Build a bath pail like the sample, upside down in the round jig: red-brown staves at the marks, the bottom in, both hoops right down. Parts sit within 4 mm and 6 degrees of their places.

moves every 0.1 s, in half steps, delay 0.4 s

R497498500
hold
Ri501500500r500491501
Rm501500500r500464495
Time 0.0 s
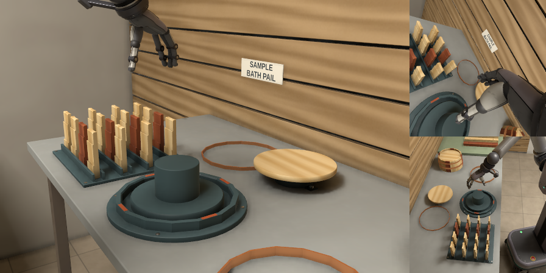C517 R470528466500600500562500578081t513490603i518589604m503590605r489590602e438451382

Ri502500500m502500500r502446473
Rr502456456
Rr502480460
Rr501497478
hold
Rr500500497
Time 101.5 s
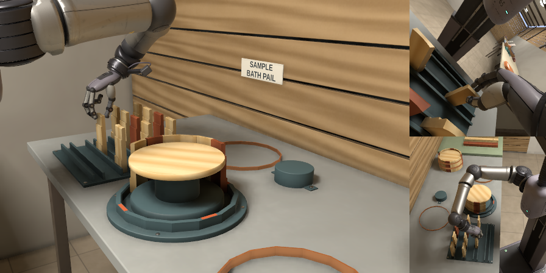C517 R430567518494600496416493446020t512523605i520556606m506556606r492534556e472501470

R497498497
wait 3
R497504497t500505500i500495500m500495500
R495508496501498498500t500506500i500494500m500494500
Rt500506500i500494500m500494500
Rt500506500i500494500m500493500
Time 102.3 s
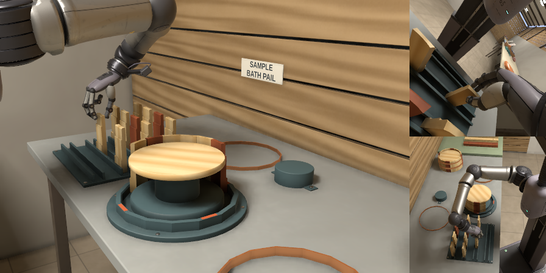C517 R430567518494600496416493446020t512523605i520556606m506556606r492534556e472500469

Rt500505500i500494500m500493500
Rt500502499i500494499m500493499
Rt500505498i500498499m499497498
Rt501510496i499497498m499497497r500500499
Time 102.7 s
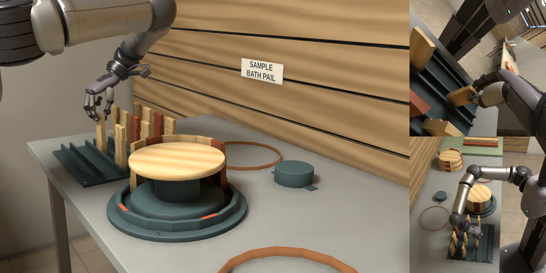C517 R430568518494600497416493446007t512530605i520549606m506549606r492534556e472501469

Rt502516495i499496498m499496497r500500497
hold
Rt501513496i499494498m499494497
Rr500500498
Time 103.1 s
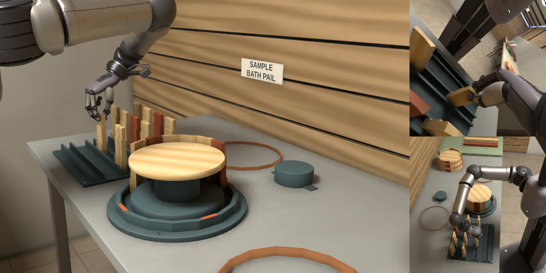C517 R430568518494600497416493446005t512529605i520547606m505546606r492534555e472501469

R498488499r500500498
R498472499500502500500
R498446496500506500500r500500498
R501428486500512500500
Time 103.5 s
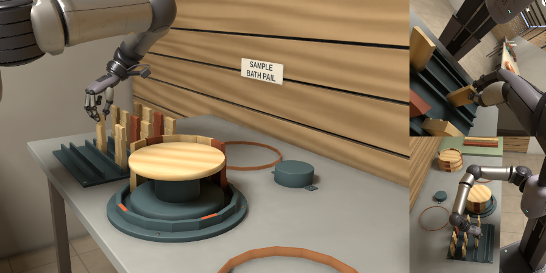C517 R430568518494600497416493446003t512531605i521547606m505547606r492534552e472501469

R513436452500522500500r500500498e541466430
R523456413500532500500e560476389
R533478385500538500500
R534490374499540502500m500494497r500501499
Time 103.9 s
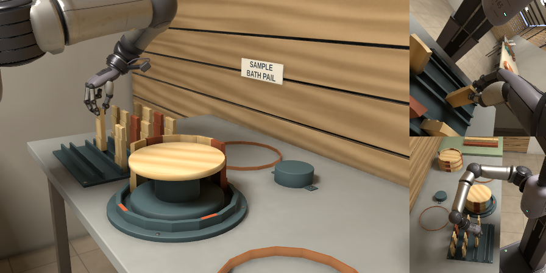C517 R430561517494600497415493448003t512531605i520547606m505547606r492534550e474497467

R534496371499540502500
R531498371497538500500
R531498371497538500500
R533498373497538500500r500501499
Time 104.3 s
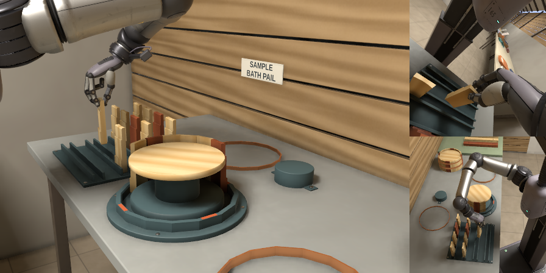C517 R436555500494600499406494468003t512531605i520547606m505547606r492534549e484493445

R533500373500538500500
R534502374500538500500
R538508382500538500500e407626331
R543518396497536500500e397604366
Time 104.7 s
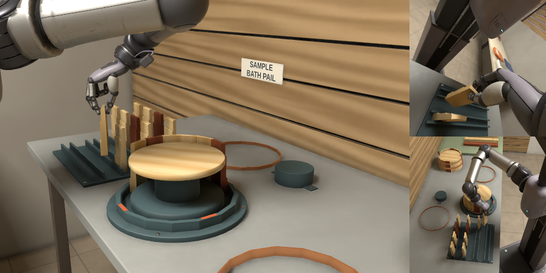C517 R442555477493600500401493491003t512531605i520547606m505547606r492535548e488500413

R546528427496528499500e418566411
R544534458496516499500i498493498r499501500
R532526485
R518516497
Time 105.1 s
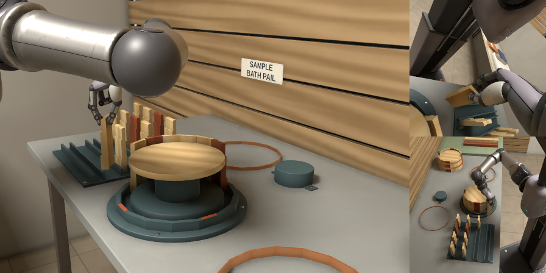C517 R449556457492600503401492514003t512531605i520547606m505547606r492536547e474521383

hold
hold
hold
hold
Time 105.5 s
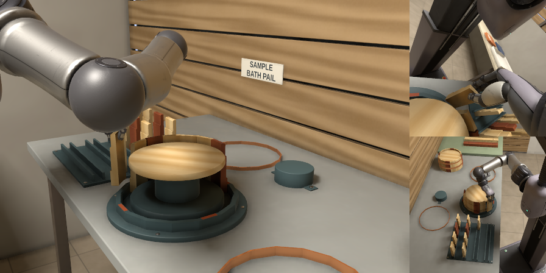C517 R455561451493600502403492521003t512531605i520547606m505547606r491536547e468526377

hold
R500500503
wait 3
R501500496497494497500
R503500490494490495500
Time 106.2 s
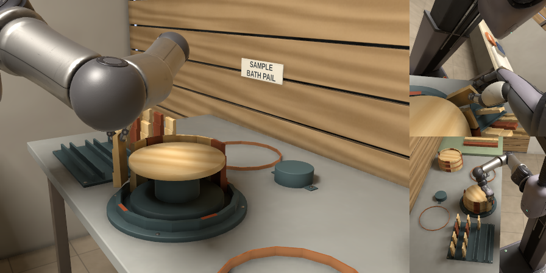C517 R455562451493600501402493521003t512531605i520547606m505547606r491536547e468525377

R512500489494490495500
R517502491
R518502497
R514502498500502500500
R509502502
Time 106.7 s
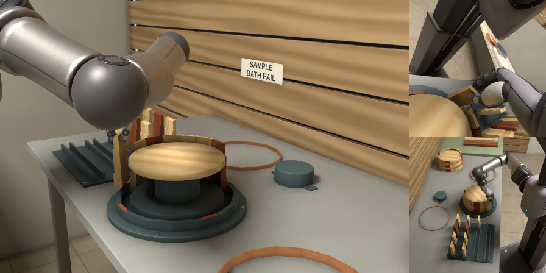C517 R456562450494600499402495517003t512531605i520547606m505547606r491536547e469525378

R505502504
R502502504500502500500
hold
Ri498492497m500495498
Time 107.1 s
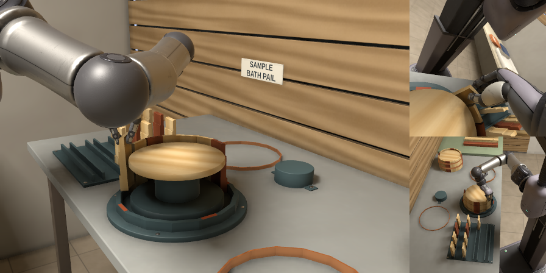C517 R459562449495600498402495517003t512531605i520547606m505547606r491536547e469524378

hold
hold
R496502502498498499500
R494504501
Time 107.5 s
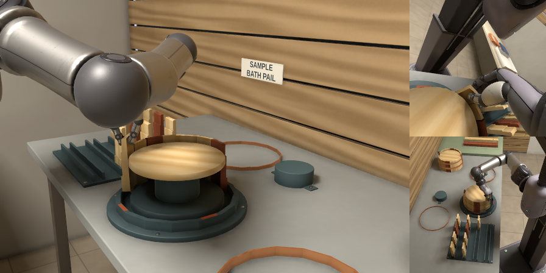C517 R459563449495600498402495518003t512531605i520547606m505547606r491536547e469524378

R494510501
R496514502498500499500
R502512504500504503500
R505508507501506506500
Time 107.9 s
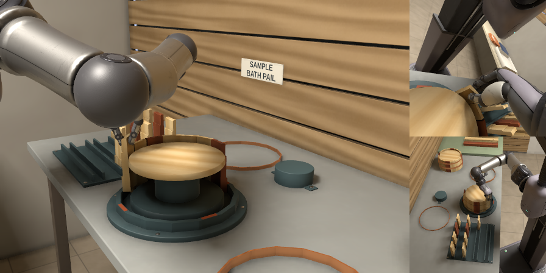C517 R459563449495600498402496517003t512531605i519547606m505547606r491536547e470524378

R505504507501506506500
hold
R500500503500502500500
hold
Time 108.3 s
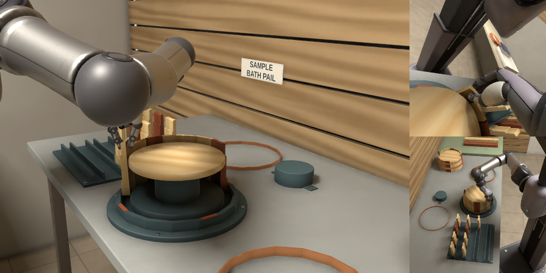C517 R459565450495600498402495518003t512531605i519547606m505547606r491536547e470524378

hold
R497506500501500498500t501509497i499494497m500496498
R497510500503500500500t500503499i500498499m500499499
R497510500t500499500i500501500m500501500
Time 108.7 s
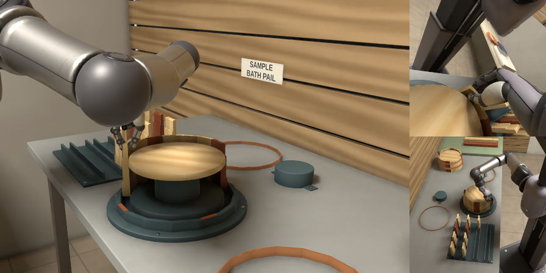C517 R460565450493600498402493520003t512531605i519547606m505547606r491536547e470524378

Rt500498500i500502500m500502500
Rt500497500i500504500m500503500
R499496502t500496500i500504500m500504500
R500474500t501491500i500508500m500508500r500499503
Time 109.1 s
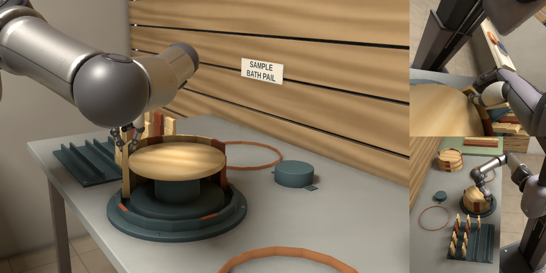C517 R460567450493600499402493520005t512530605i520547606m506548606r491536547e469525377

R499450502t501490500r500499504
R499436502t501495500r500499504
R499436502t500499500r501499504
R499456502t500502500m500500499r501499504
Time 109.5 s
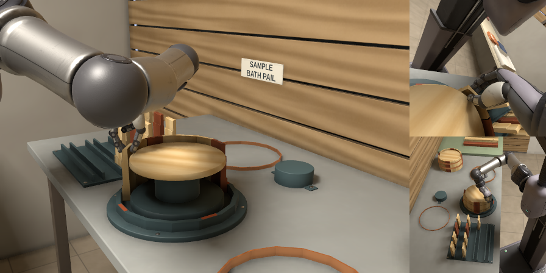C517 R460566450493600499402493520014t512526605i519552606m506553606r491536548e469525377

hold
Rr500499502
R499498502
hold
